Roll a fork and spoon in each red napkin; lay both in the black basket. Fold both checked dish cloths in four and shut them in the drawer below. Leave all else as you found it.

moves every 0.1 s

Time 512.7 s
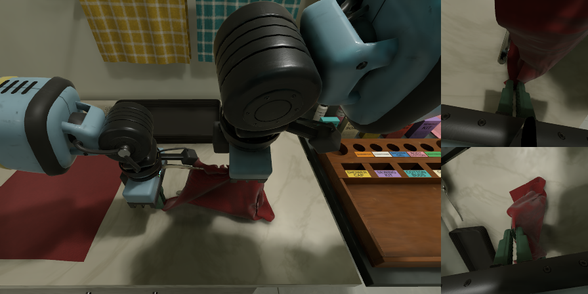C546 R515569310503592538499538408008e590506288 L470605308499600500500500400007e400529286 E500545

R491495514512500501500e493507505
R491495514512500501500
R490495514512501501500
R488495515512501502500 L499510498
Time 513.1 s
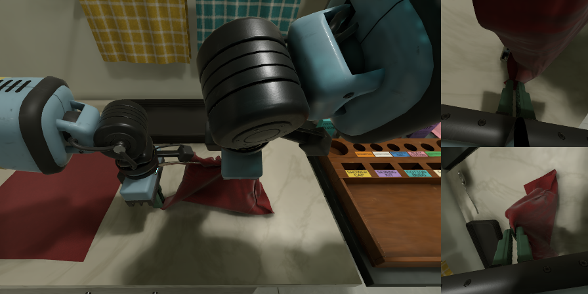C546 R513567314504585553500553415009e587507289 L470604309503600498503498400007e398530285 E500545

R487494515513501502500
R487494516513501502500
R486494515513500503500e489504504
R486495514512500504495e491511507
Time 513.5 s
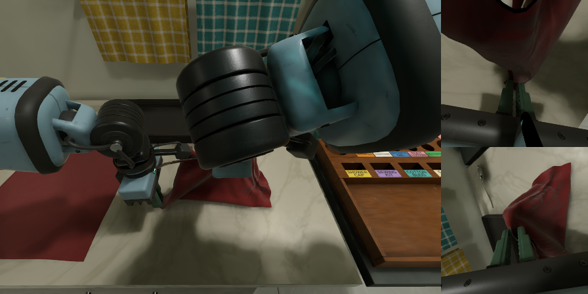C546 R510565319505574567502567426014e583506289 L469604309505600498505498400007e397530284 E500545

R488497510508501504495e493509506
Re495504503
hold
R494499503501501504493
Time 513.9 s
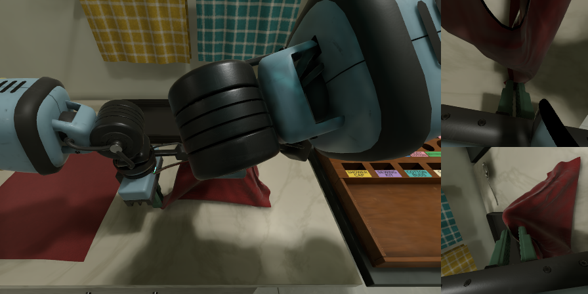C546 R509564320505572570502570428017e581508290 L470604309504600499504499400007e397530284 E500545

hold
hold
hold
hold
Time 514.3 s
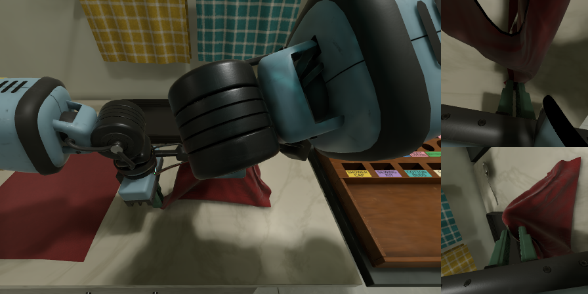C546 R509564320505572570503570428017e581508290 L470604309504600499503499400007e397530284 E500545

R495497504
R496495504
R497493505
R498492505
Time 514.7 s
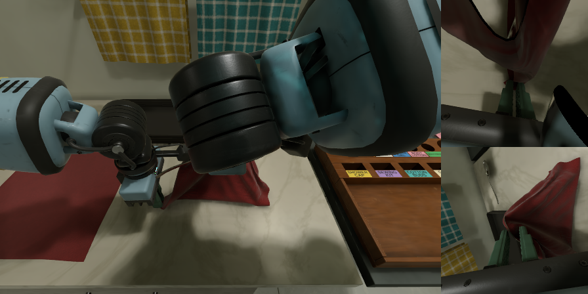C546 R509563321504572570502570428018e582507290 L470604309503600499502499400007e398530285 E500545

R500492505
R500492506
R500491506
R501491506
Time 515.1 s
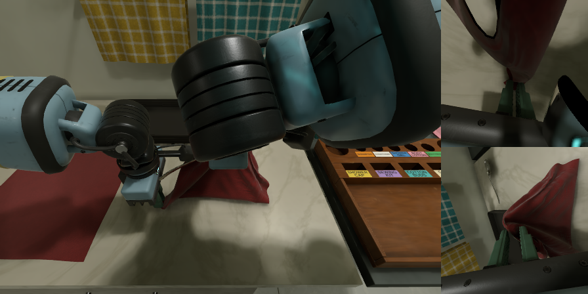C546 R509561321503572569503569428019e583507290 L470604309501600499502499400007e399529285 E500545

R500501500500500500500
hold
hold
hold
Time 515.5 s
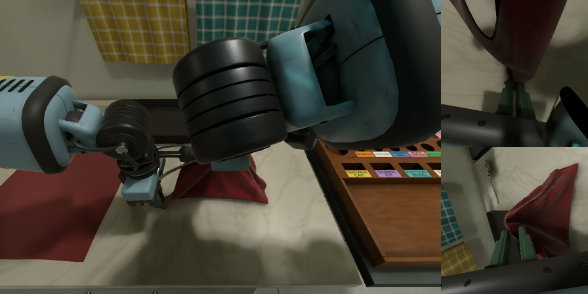C546 R509562321503572569505569427016e583507290 L470604309501600499502499400007e399529285 E500545

hold
hold
hold
hold
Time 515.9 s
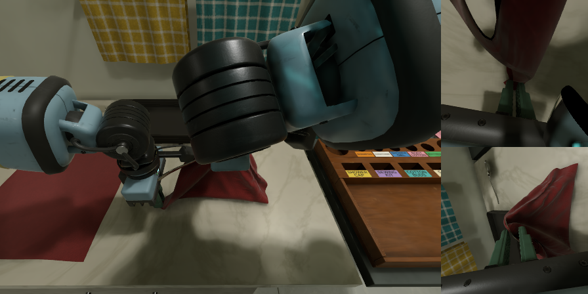C546 R509562321503572569505569428017e583507290 L470604309501600499502499400007e399529285 E500545

hold
hold
hold
hold
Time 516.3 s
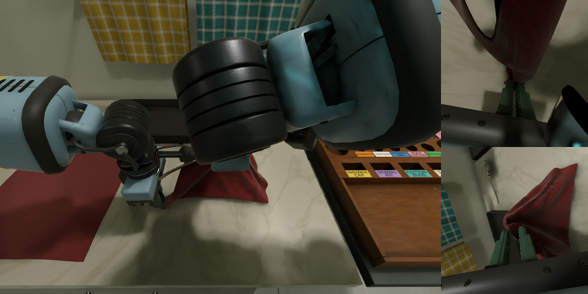C546 R509562321503572569505569428017e583507290 L470604309501600500502500400007e399529285 E500545

hold
hold
hold
hold
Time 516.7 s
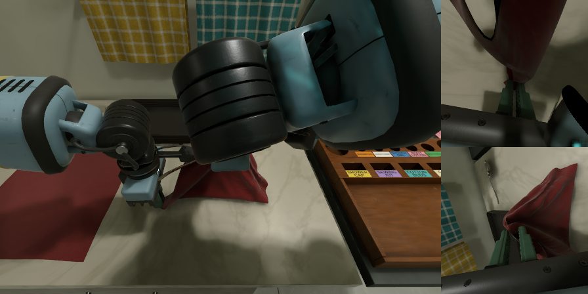C546 R509562321503572569505569428017e583507290 L470604309501600500502500400007e399529285 E500545

hold
hold
hold
R498500503
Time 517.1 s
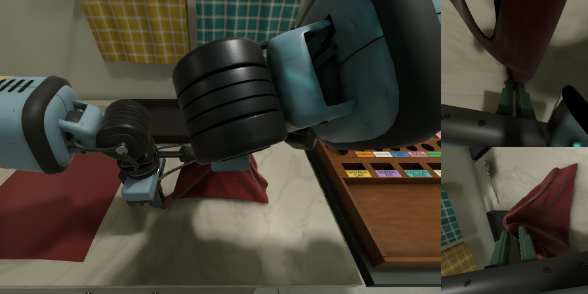C546 R509562321503572569505569428017e583507290 L470604309501600500502500400007e399529285 E500545

R500501503501502503500
R502502502501503503500
R504503502501503504500
R504503502
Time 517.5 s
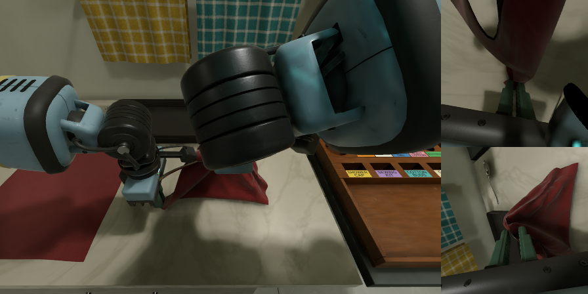C546 R510563320502572569503569428016e584508290 L470604309500600499501499400007e399529286 E500545

R505503502501503503500
R505502501502504503500
R505502502
R505502502501503503500
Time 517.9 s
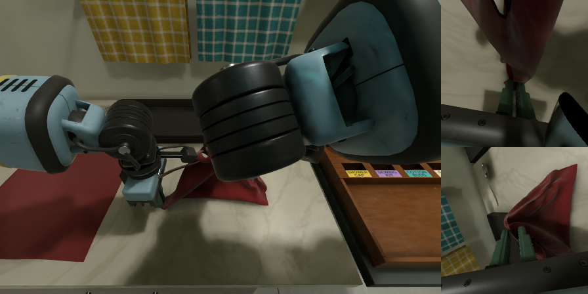C546 R512565320502571570500570429015e586509290 L470604309499600500501500400007e400529286 E500545

R506502502501503503500
R507502502502503502500
R506502502502503502492
R505503502501502501494
